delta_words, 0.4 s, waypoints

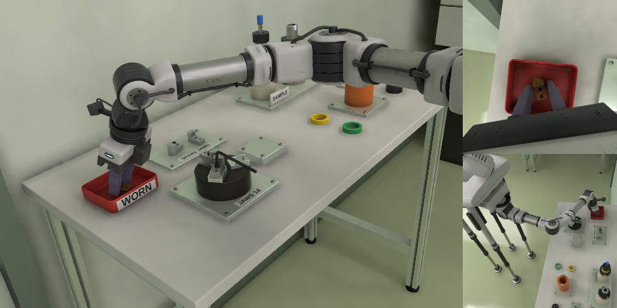R -258 480 787, -32 94 13, 36 -1 93, 31. Base. Camera 503, -4 48 88, 100 8 0

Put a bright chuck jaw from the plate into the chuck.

R right 17 up 54 away 28 tipaway 4 ccw 19 tipright 7 B500500500
